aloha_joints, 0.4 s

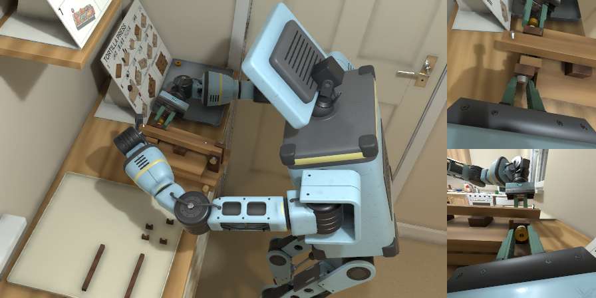R joints 64 36 -36 66 -42 70 -107, 590 -192 75, 16 99 -1, 95 -15 28, 26. L joints 98 10 -70 58 -84 70 -60, 613 -43 74, -2 -62 -79, -98 15 -9, 21. Torso joints 430. Base. Camera 266 1184 1380, 5 -71 -71, -98 -17 10
[1.709, 0.171, -1.226, 1.016, -1.460, 1.221, -1.041, 0.19, 1.109, 0.633, -0.622, 1.155, -0.734, 1.220, -1.872, 0.24, 0.430, 0.000, 0.000, 0.000]

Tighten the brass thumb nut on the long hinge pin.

[1.621, 0.367, -1.299, 1.458, -1.860, 0.813, -0.921, 0.16, 1.166, 0.688, -0.769, 1.161, -0.600, 1.169, -1.223, 0.21, 0.429, 0.000, 0.000, 0.000]
